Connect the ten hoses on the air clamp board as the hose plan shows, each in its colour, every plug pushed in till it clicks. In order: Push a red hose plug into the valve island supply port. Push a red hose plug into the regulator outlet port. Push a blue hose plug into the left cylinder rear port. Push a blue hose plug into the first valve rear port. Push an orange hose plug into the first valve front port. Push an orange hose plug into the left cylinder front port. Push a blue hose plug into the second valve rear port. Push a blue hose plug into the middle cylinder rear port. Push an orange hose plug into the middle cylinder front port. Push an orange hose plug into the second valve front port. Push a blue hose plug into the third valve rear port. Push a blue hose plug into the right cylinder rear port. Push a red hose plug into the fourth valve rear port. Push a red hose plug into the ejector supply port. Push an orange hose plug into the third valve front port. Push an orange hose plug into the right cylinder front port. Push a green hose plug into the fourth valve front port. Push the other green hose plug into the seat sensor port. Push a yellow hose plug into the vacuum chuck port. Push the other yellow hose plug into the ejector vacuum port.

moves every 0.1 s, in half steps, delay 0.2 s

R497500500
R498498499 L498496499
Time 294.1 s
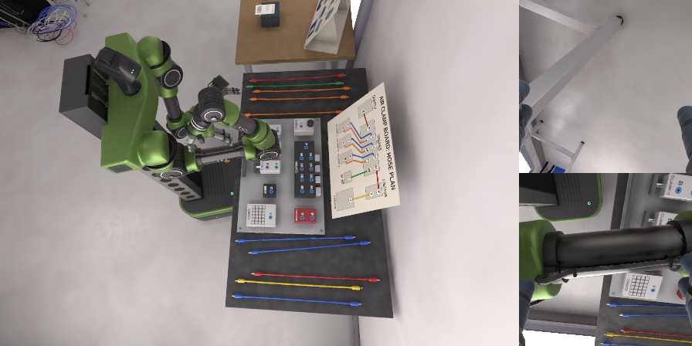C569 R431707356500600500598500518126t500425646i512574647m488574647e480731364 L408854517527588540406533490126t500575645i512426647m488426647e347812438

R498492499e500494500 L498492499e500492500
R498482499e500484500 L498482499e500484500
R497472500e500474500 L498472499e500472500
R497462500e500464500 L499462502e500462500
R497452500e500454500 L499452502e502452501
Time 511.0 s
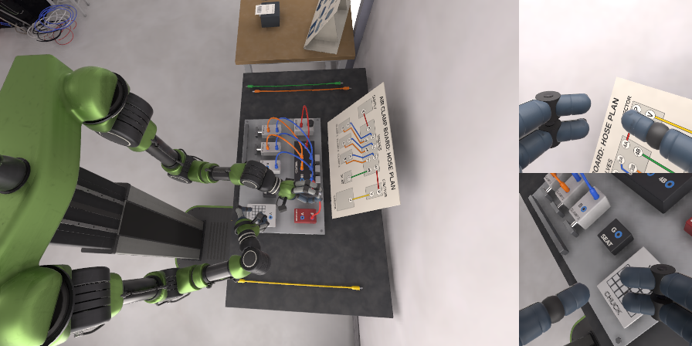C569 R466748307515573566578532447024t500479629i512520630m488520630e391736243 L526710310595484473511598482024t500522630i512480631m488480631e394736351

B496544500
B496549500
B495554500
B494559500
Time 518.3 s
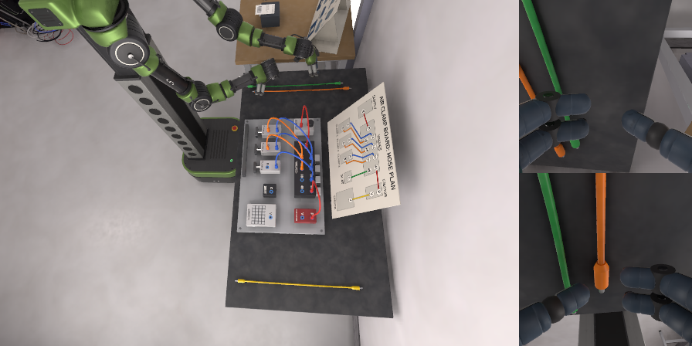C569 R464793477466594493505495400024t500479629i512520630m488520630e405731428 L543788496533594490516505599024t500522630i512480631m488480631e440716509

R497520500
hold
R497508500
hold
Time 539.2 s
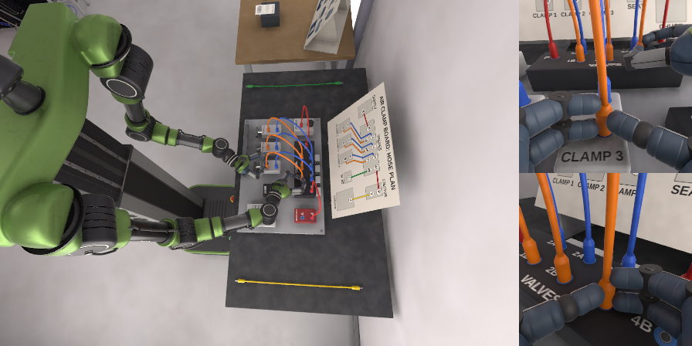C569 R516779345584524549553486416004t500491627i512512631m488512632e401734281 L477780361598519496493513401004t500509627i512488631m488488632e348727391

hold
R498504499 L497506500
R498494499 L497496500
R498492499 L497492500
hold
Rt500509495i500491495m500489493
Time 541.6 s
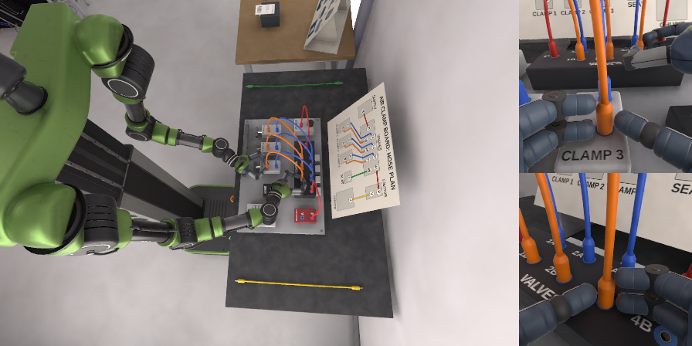C569 R516779345583525549553487416023t500479630i512519630m488519630e400734281 L477780361598520496493513401023t500521629i512481631m488481630e347727391

hold
R486496495 L487496497504502498500
R467490485504502501500 L466490495509504494500t500499500
R445482473509504502500 L450482490520510490500
R431474468516508502500 L442476483531518486500
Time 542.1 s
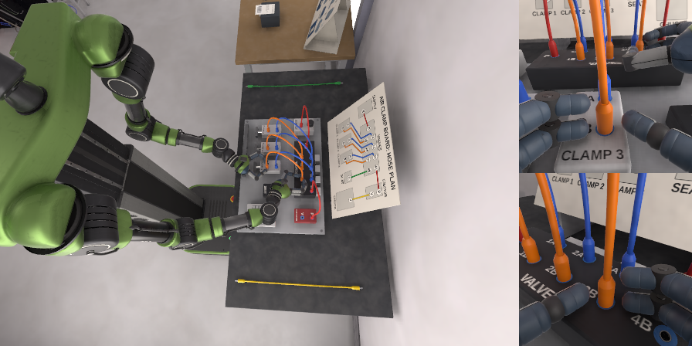C569 R515779344583525549553487416024t500479629i512520630m488520631e398734280 L476780361598520495493514401024t500521630i512480631m488480630e346726392

R427466467520510503500 L447470474543526480500
R427462470525510507500 L454470468549532475500
R432458473527510508500 L464468465553534473500
R437456477527508511500 L471470463555536471500
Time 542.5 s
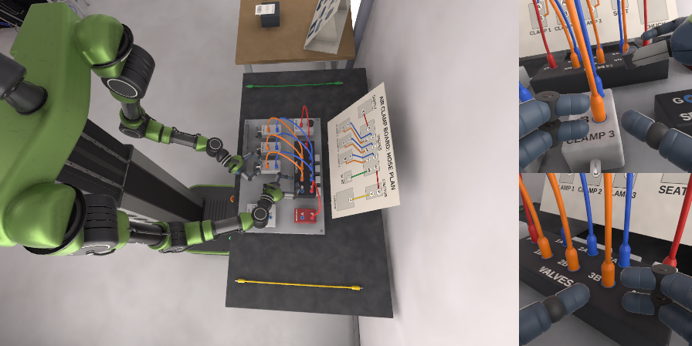C569 R504774339585523547549496413024t500479629i512520630m488520631e385736276 L467776357598512487484535408024t500521630i512480631m488480630e340723395

R442452481527506513500 L476472462555538471500
R444450485526504515500 L480476460552540472500
R444446488525500519500 L485478461552540472500
R446444492524498521500 L489482462552540472500
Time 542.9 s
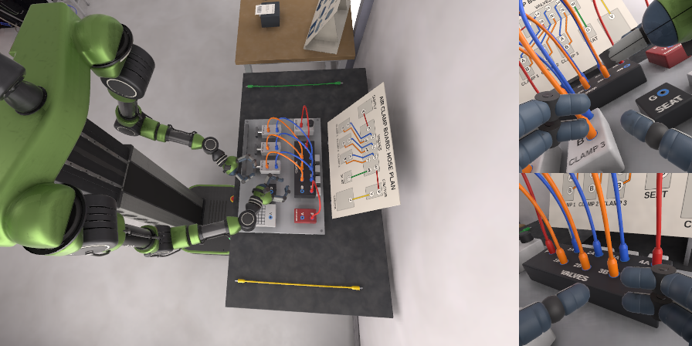C569 R494767336585522547545513412024t500479629i512520630m488520631e373736274 L463771351595503469474563427024t500521630i512480631m488480630e338721395

R445440496523494525500 L494486465551542473500
R444438500521490529500 L499492469551544476500
R440436502517486533500 L504496475551544479500
R436436501512482540500 L511498483551546479500
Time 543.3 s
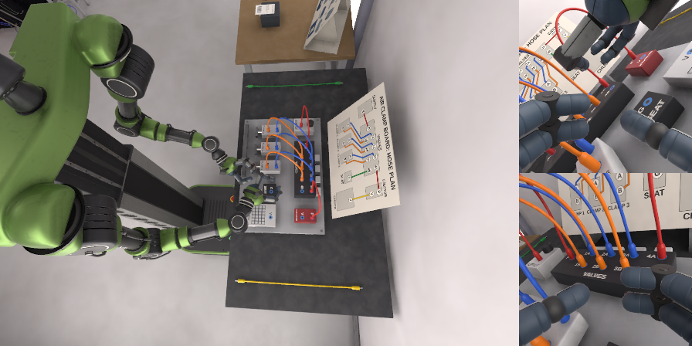C569 R486759335582526551544528415024t500479629i512520630m488520631e365734272 L461769345588501452472582450024t500521630i512480631m488480630e339722393

R436442499505480546500 L516500492548544484500
R436452494497482550500 L519502502543542487500
R444464488489486547500 L521500509536534492500
R452476481486490545500 L519500512528528496500
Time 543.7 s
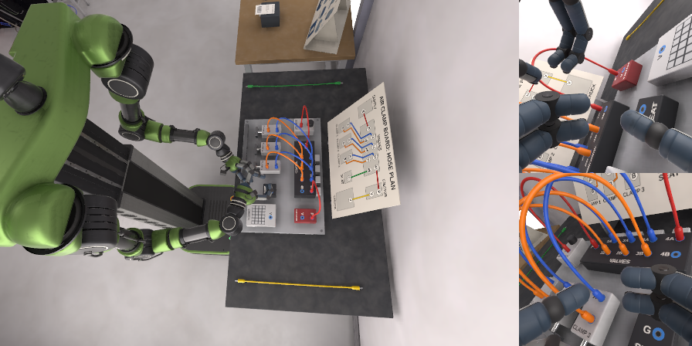C569 R476750335569540560544543421024t500479629i512520630m488520631e360734272 L463768342573507433474595482024t500521630i512480631m488480630e344726389

R466486482487494533500 L514498511518520499500
R480494487
hold
R496498499498500503500
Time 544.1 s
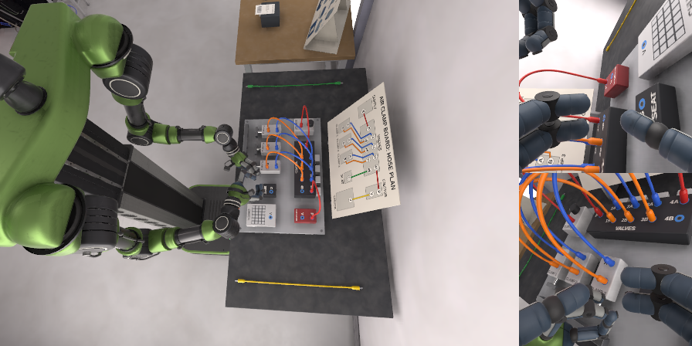C569 R468747332554559560538547420024t500479629i512520630m488520631e360734273 L465769344562517424475597501024t500521630i512480631m488480630e350728386

hold
hold
hold
hold
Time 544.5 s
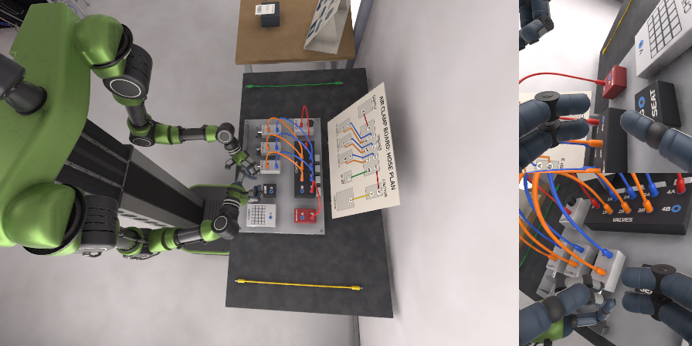C569 R468746332553560560537547420024t500479629i512520630m488520631e360734273 L466769344562517423474597501024t500521630i512480631m488480630e350728386

B500504500
B499510500
B499519500
L500500507500500500500 B498526500
B498534500
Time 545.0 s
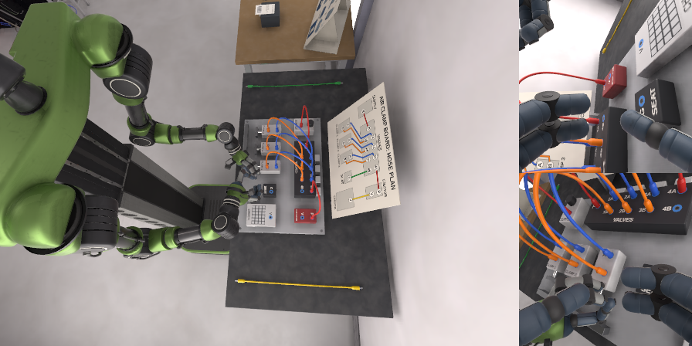C569 R468746334553560560537547420024t500479629i512520630m488520631e360734276 L466769345562518423474597502024t500521630i512480631m488480630e350728389

B497541500
B497547500
B496553499
B496558499
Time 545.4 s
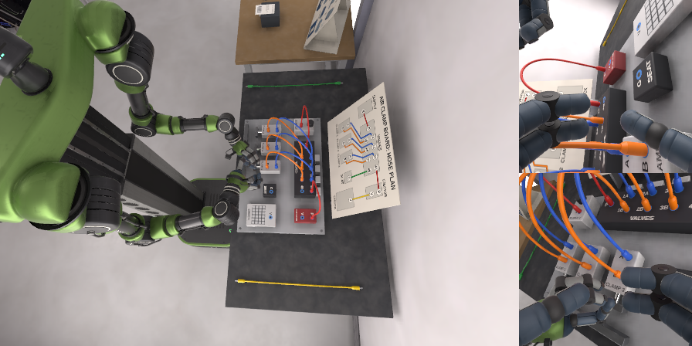C569 R468746349553560560537547420024t500479629i512520630m488520631e360734292 L465769361562518423474597502024t500521630i512480631m488480630e350729405

B495563500
B495567500
B495570500
B495572499
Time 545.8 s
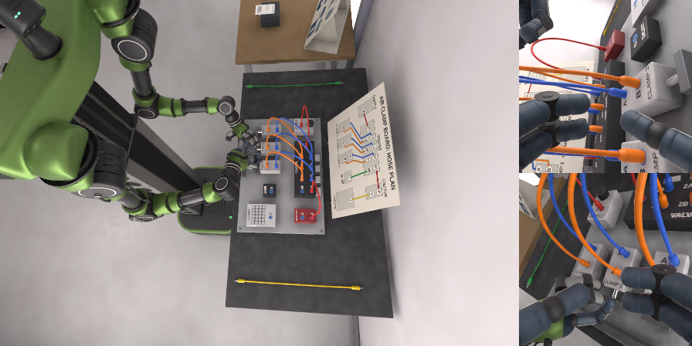C569 R467746377553560560537547420024t500479629i512520630m488520631e359734318 L465769388562518423474597502024t500521630i512480631m488480630e350729431

B494573500
B494574500
B495574500
B495573499
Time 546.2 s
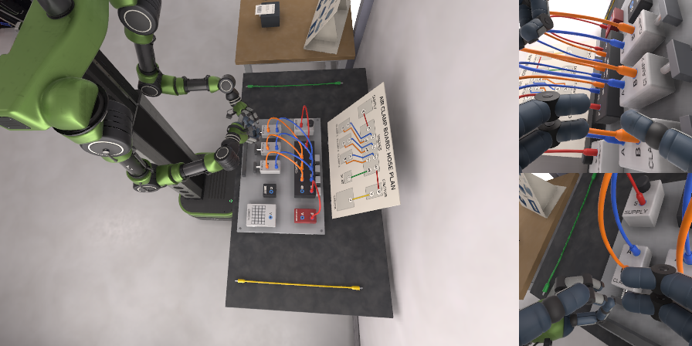C569 R467746403553560559537547420024t500479629i512520630m488520631e359734348 L464769415562518423474597502024t500521630i512480631m488480630e349729461

B495571499
B495568500
B496564500
B496560500
